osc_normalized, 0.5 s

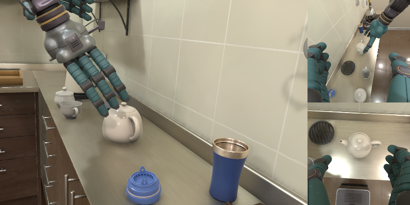R 759 -57 1070, 54 3 -84, 6 -100 1, 186, tips 0 -108 232, 37 106 234, 0 106 235, -37 106 235. L 692 261 1317, 36 -82 -45, -93 -30 -20, 202, tips 0 120 232, 37 -117 234, 0 -117 234, -37 -117 234. Camera 520 -858 1266, 46 85 -25, 88 -46 8

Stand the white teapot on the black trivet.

[0.001, -0.174, -0.025, 0.026, -0.079, 0.554, -0.84, 0.000, 0.000, 0.000, 0.000, 0.000, 0.000, 0.000, 0.000, 0.000, 0.000, 0.000, 0.000, -0.002, 0.005, 0.000, 0.000, 0.000, 0.001, -1.00, 0.000, 0.000, 0.000, 0.000, 0.000, 0.000, 0.000, 0.000, 0.000, 0.000, 0.000, 0.000]
